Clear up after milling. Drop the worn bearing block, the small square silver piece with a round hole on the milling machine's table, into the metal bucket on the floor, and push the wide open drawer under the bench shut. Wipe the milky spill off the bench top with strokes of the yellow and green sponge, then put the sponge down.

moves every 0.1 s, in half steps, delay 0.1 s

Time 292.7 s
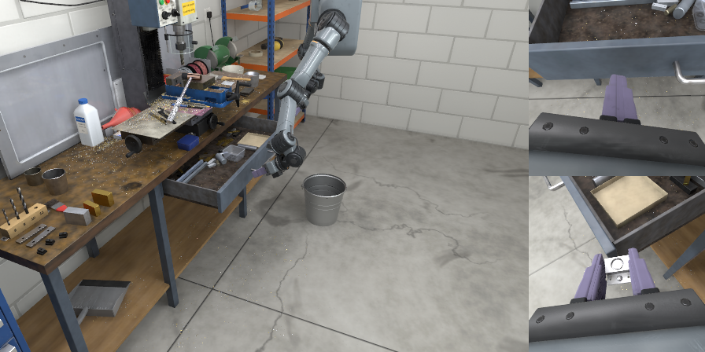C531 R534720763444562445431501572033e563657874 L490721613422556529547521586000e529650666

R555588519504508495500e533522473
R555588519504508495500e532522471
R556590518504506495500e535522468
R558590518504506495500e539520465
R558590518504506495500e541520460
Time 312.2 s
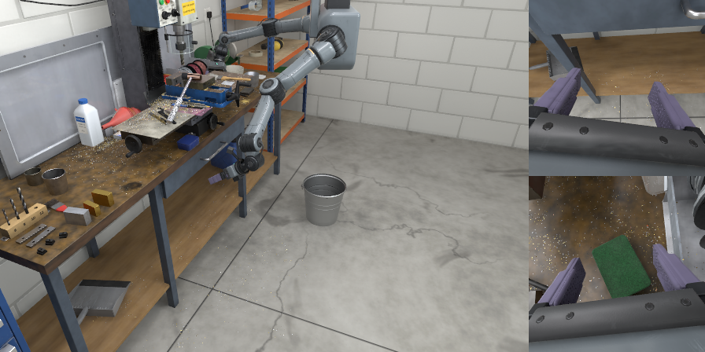C531 R422696836481571432404500526094e508622873 L448735627422556529547522585094e509650674

R497540496
R499532497
R499518497
hold
hold
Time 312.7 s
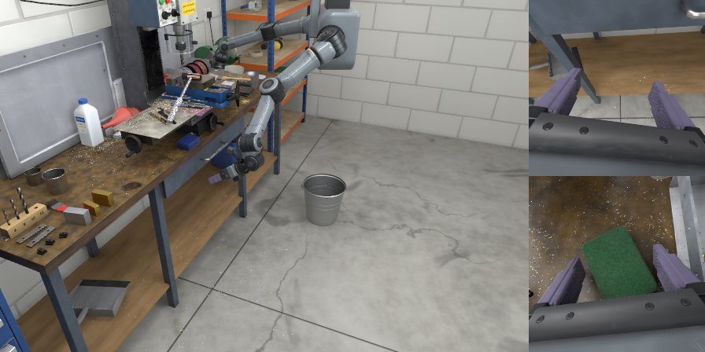C531 R422705834481571432404500527094e506627868 L448735627422556529547522585094e509650674

R500500500501500498460
R500500500501500498460
R500500500500500500460
hold
hold
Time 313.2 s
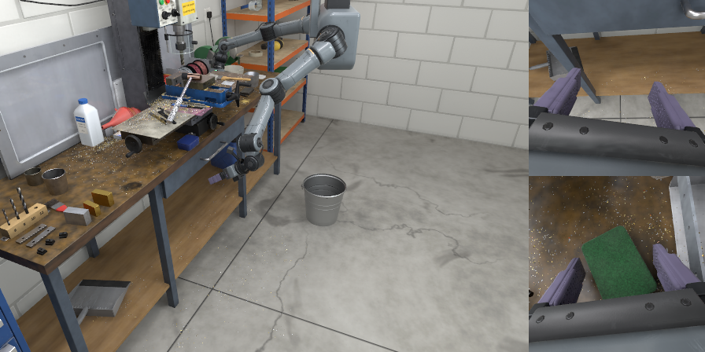C531 R422705835481571432404500527094e506626867 L448735627422556529547522585094e509650674

hold
R501500498500500500460
hold
R500500500
hold
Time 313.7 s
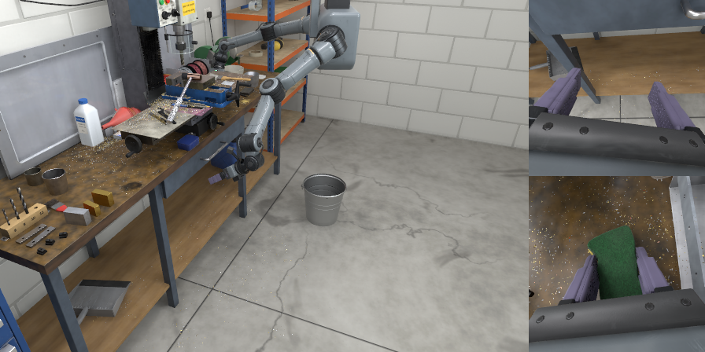C531 R422704834481571432404500527050e506626868 L448735627422556529547522585094e509650674

R500502500500500500497
hold
hold
hold
R503478499
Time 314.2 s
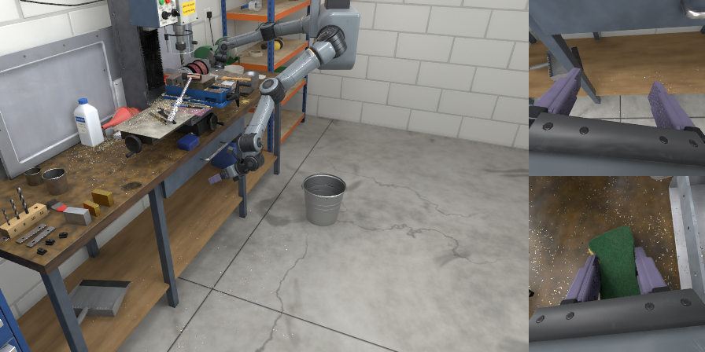C531 R422704835481571432404500527048e506626868 L448735627422556529547522585094e509650674

R505450498
R507420499
R510404498
R519400502500504500500
R531404510500510500500
